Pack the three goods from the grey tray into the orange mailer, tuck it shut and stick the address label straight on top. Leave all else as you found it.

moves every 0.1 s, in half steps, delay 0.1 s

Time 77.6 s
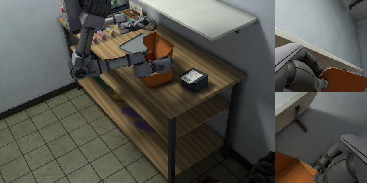C539 R528757634521526594598500479000t515538624i521554626m505552624r489549620l472549609e417727575 L511738686567523429446580474000t516457624i521444625m505446624r489448621l471448609e391730697

R492504512500492500500t500501500i500501500m500501500 L501512497
R493502509500490500500t500501500r500501500l500501500
R493500505498490501500t500503499i500498499m500499499r500499500l500499500 L503506497
R491500504496488501500t500503499i500498500m500499500r500501500l500501500 Lt502483493i499512495
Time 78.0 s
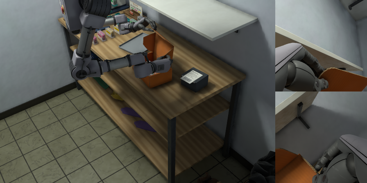C539 R527758635516526595599500484006t516535625i521557626m505554624r489550620l471549609e418728573 L511739686567523429446580474000t516457624i521444625m505445625r489447621l471448609e391731696

R490498506494486502500t500502498i500499499m500500499r500502500l500502500
R488498509494484500500t500500498i500502499m500504499r500505500l499505500
R488498509494482500500t499504498i500499498m500501499r500503500l500502500
R488498509491478499500t499502498i500501498m500504500r500505501l499504500
